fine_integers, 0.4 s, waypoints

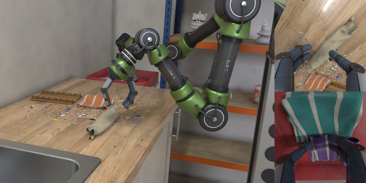R 724 -491 895, 16 0 -99, -7 100 -1, 41, tips 0 -30 146, 12 29 147, -12 29 147. L 429 350 1002, 10 0 -99, 81 58 8, 42, tips 0 30 145, 12 -29 147, -12 -29 147. Base. Camera 76 1323 1330, 27 -92 -27, -95 -29 5
72414,-49087,89527,-997,29790,-99,4138,0,-2966,14584,1151,2892,14670,-1152,2872,14655,42922,35034,100168,13922,27140,670,4173,0,2979,14528,1151,-2905,14675,-1152,-2903,14683,0,0,0

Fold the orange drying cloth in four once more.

72655,-47507,93530,-1005,29864,-257,4133,0,-2975,14580,1151,2860,14688,-1151,2882,14648,42917,35044,100167,13920,27136,659,4116,0,2984,14524,1152,-2914,14669,-1152,-2921,14682,-2,-4,-2
